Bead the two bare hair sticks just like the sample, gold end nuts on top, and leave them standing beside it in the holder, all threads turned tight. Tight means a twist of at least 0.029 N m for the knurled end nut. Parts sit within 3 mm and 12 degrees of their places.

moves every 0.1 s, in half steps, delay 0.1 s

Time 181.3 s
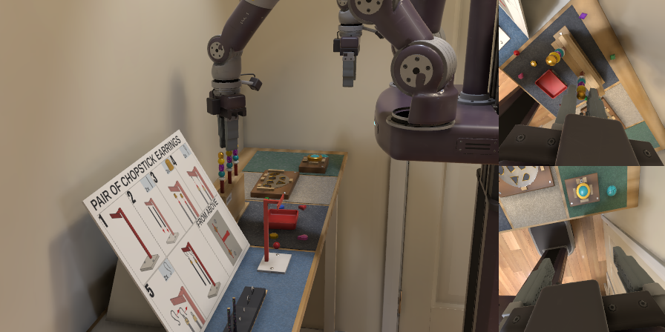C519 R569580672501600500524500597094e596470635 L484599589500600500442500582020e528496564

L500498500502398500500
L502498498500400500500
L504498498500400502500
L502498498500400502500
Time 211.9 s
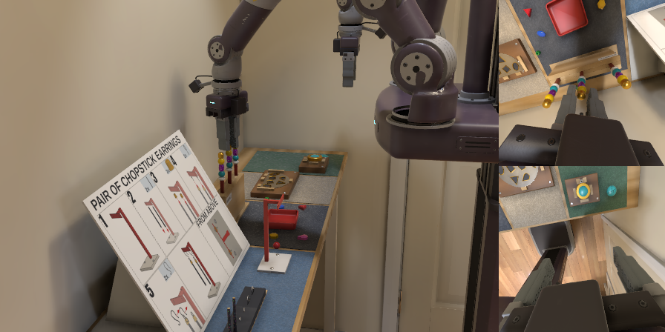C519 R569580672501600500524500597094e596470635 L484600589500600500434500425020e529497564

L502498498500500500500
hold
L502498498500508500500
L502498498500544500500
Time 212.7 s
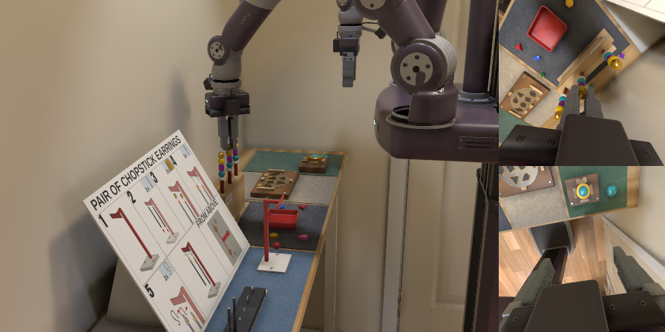C519 R569580672501600500524500597094e596470635 L484600589500600500403500476012e529497564

L502498498500602500500
L502498498500602500500
L502498498500602500500
L502498498500600500500
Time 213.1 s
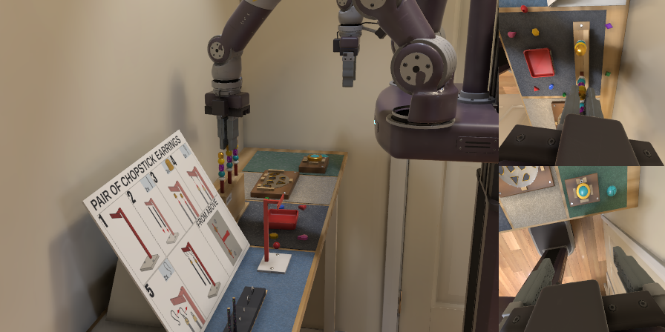C519 R569580672501600500524500597094e596470635 L484600589500600500414500551012e529497564

L502498498500602500500
L502498498500602500500
L502498498500602500500
L502498498500600500500
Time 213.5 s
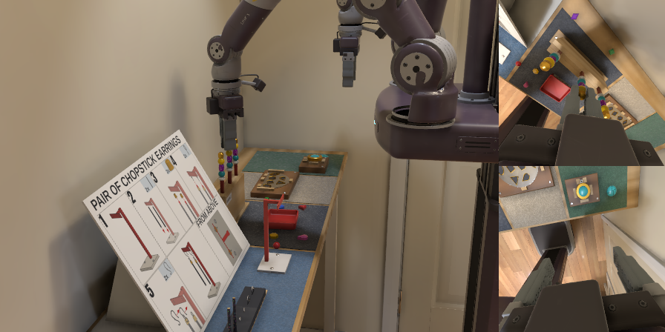C519 R569580672501600500524500597094e596470635 L484600589500600500475500597012e529497564

L502498498500602500500
L502498498500602500500
L502498498500602500500
L502498498500602500500
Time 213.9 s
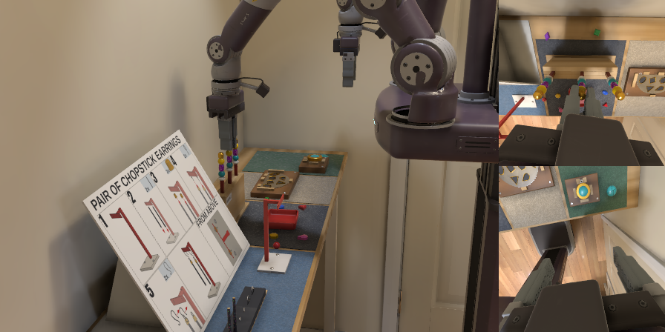C519 R569580672501600500524500597094e596470634 L484600589500600500549500587012e529497564

L502498498500602500500
L502498498500602500500
L502498498500602502500
L502498498500604502500
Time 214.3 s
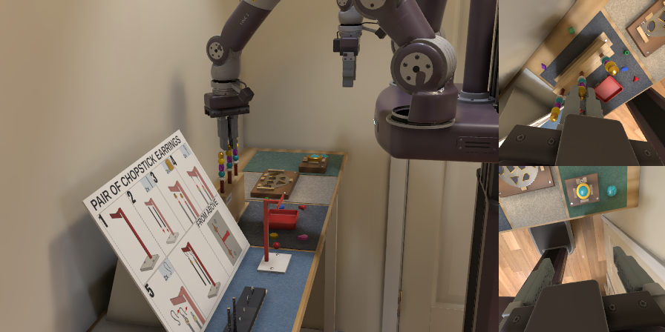C519 R569580672501600500524500597094e596470634 L484600589501600500596499529012e529497564

L502498498500604500500
L502498498500602500500
L502498498500602500500
L502498498500602502500
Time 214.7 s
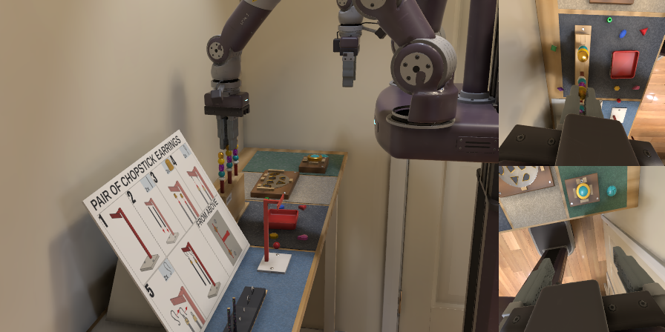C519 R569580672501600500524500597094e596470635 L484600589501600500588500453012e529497564

L502498498500594502500
L502498498500558500500
L502498498500522500500
hold
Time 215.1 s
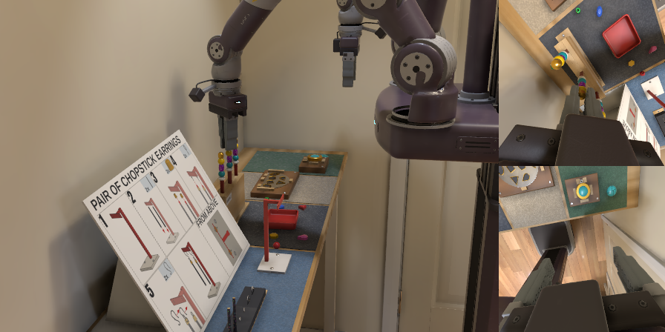C519 R569580672501600500524500597094e596470635 L484600589500600500551500414012e529497564

hold
L502498498500500500510
L502498498500500500508
L502498498500492500500
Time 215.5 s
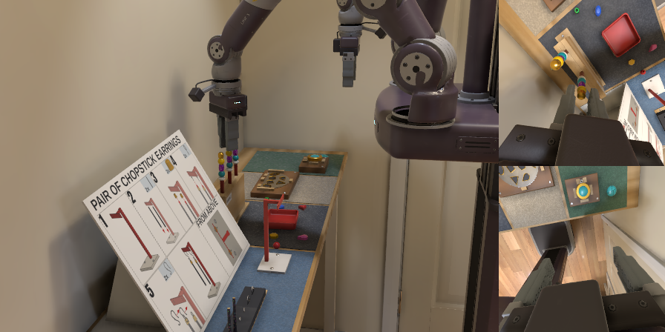C519 R569580672501600500524500597094e596470634 L484600589500600500550500414022e529497564

L502498498500456500500
L500500498500418500500
L500500498500400500500
L502498498500398500500
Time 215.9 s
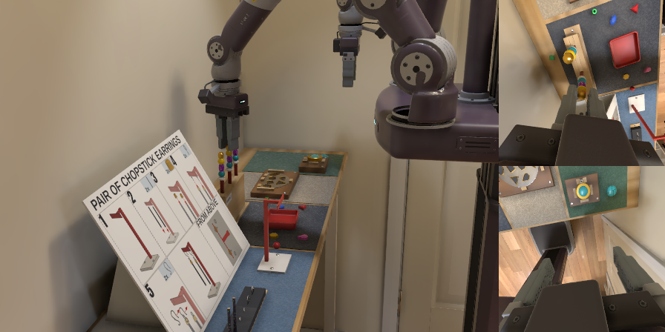C519 R569580672501600500524500597094e596470635 L484600589500600500582500442020e529497564

L502498498500398500500
L502498498500398500500
L502498498500398500500
L502498498500398500500
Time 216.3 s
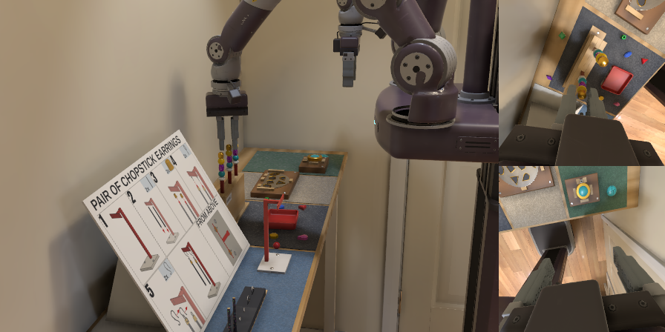C519 R569580672501600500524500597094e596470635 L484600589500600500599500516020e529497564

L502498498500398500500
L502498500500404500500
L502498500500440500500
hold
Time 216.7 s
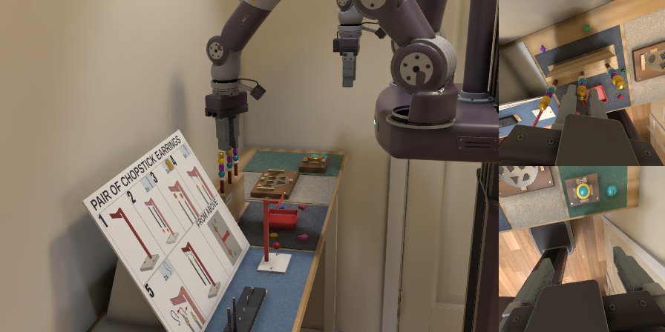C519 R569580672501600500524500597094e596470635 L484600589501600500564500577020e529497564

hold
L502498498502500502480
hold
L502498498500500500500
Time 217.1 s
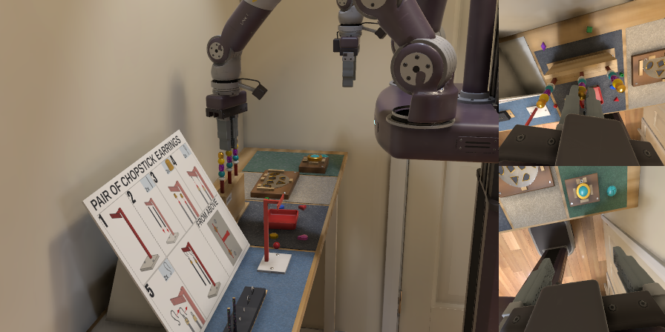C519 R569580672501600500524500597094e596470635 L484600589500600500561500579012e529497564

L502498498
L502498498500508500500
L504498498500542500500
L504498498500578500500
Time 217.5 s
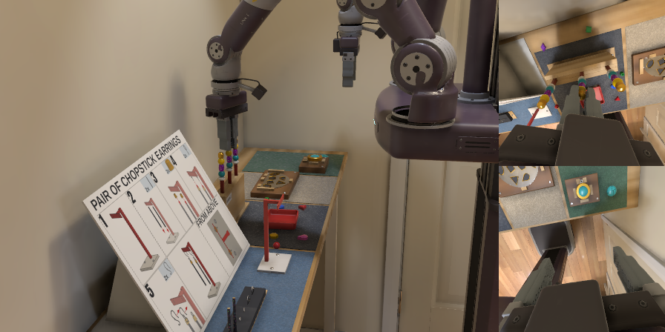C519 R569580672501600500524500597094e596470635 L484600589500600500563500578012e529497564

L502498498500596500500
L502498498500600500500
L502498498500598500500
L502498498500598500500
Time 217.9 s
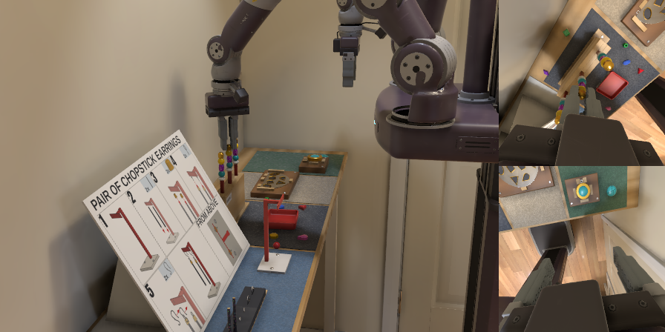C519 R569580672501600500524500597094e596470634 L484600589500600500599500513012e529497564

L502498498500598500500
L502498498500592502500
L502498498500558500500
L502498498500522500500
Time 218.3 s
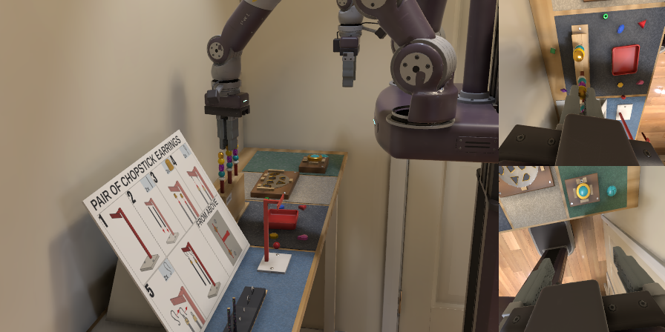C519 R569580672501600500524500597094e596470634 L484600589500600500585500448012e529497564

hold
hold
L502498498500500500510
hold
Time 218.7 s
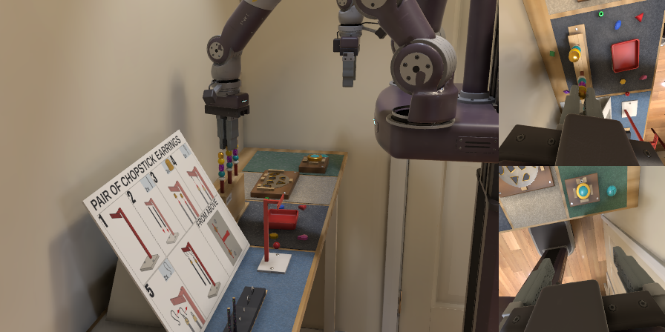C519 R569580672501600500524500597094e596470634 L484600589500600500583500445012e529497564

hold
hold
L502494498500500500523
L504472498
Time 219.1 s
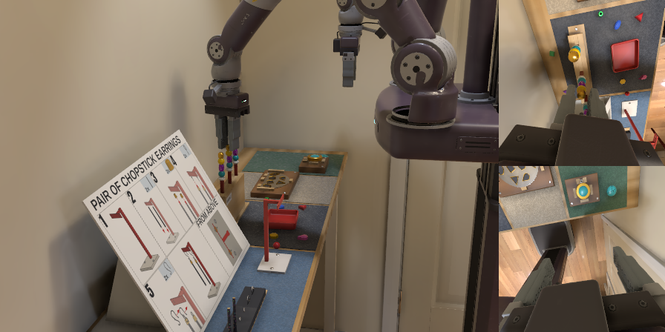C519 R569580672501600500524500597094e596470635 L484599589500600500583500444036e529497564

L508444498
L516422495
L522414493
L522426493
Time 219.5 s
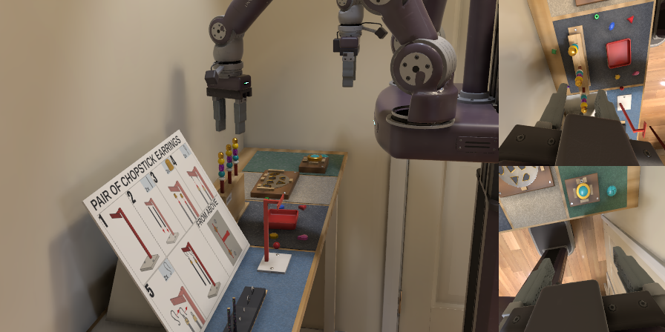C519 R569580672501600500524500597094e596470635 L486587589500600500583500445045e533491561

L516444495
L508470496
hold
L502498498
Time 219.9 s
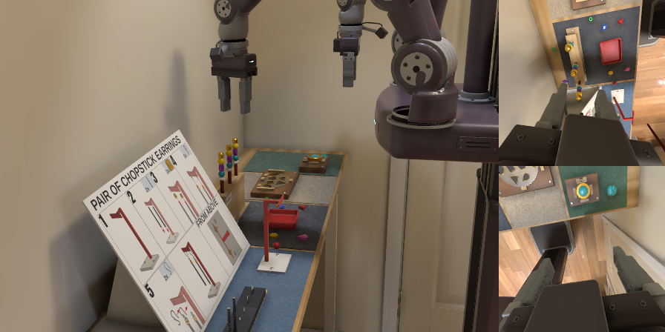C519 R569580672501600500524500597094e596470635 L489577588500600500583500445045e539485558

hold
hold
hold
hold
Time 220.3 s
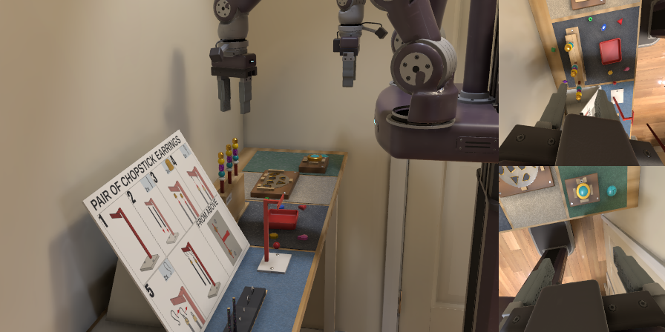C519 R569580672501600500524500597094e596470635 L489577588500600500583500445045e539485558

hold
hold
hold
hold
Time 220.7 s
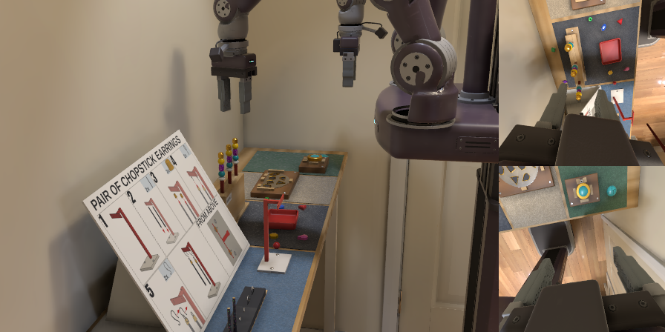C519 R569580672501600500524500597094e596470635 L489577588500600500583499445045e539485558

done
